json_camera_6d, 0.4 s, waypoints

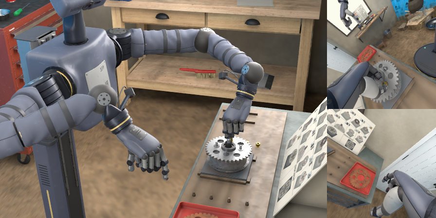R -39 158 1229, 4 88 47, 91 17 -39, 56, tips 15 -1 125, 15 95 126, 6 44 74, -10 40 65, -22 39 59. L 226 91 1610, 4 88 48, 60 -40 69, 0, tips 16 -36 124, 16 -59 125, 7 -44 63, -10 -42 56, -22 -41 51. Base. Camera 1826, -4 -88 -48
{"right": {"position": [-0.039, 0.158, 1.229], "rotation": [0.419, -0.447, 0.791, 0.907, 0.166, -0.386], "gripper": 0.056, "thumb": [0.015, -0.001, 0.125], "index": [0.015, 0.095, 0.126], "middle": [0.006, 0.044, 0.074], "ring": [-0.010, 0.040, 0.065], "little": [-0.022, 0.039, 0.059]}, "left": {"position": [0.226, 0.091, 1.610], "rotation": [-0.798, -0.260, 0.544, 0.601, -0.400, 0.692], "gripper": 0.000, "thumb": [0.016, -0.036, 0.124], "index": [0.016, -0.059, 0.125], "middle": [0.007, -0.044, 0.063], "ring": [-0.010, -0.042, 0.056], "little": [-0.022, -0.041, 0.051]}, "base": [0.000, 0.000, 0.000]}

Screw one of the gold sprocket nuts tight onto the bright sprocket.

{"right": {"position": [-0.039, 0.159, 1.228], "rotation": [0.419, -0.447, 0.790, 0.907, 0.167, -0.386], "gripper": 0.056, "thumb": [0.015, -0.001, 0.125], "index": [0.015, 0.096, 0.126], "middle": [0.006, 0.044, 0.073], "ring": [-0.010, 0.040, 0.066], "little": [-0.021, 0.038, 0.059]}, "left": {"position": [0.225, 0.091, 1.609], "rotation": [-0.439, -0.414, 0.798, 0.898, -0.239, 0.371], "gripper": 0.000, "thumb": [0.016, -0.049, 0.119], "index": [0.018, -0.046, 0.121], "middle": [0.007, -0.045, 0.063], "ring": [-0.011, -0.043, 0.056], "little": [-0.022, -0.042, 0.050]}, "base": [0.000, 0.000, 0.000]}
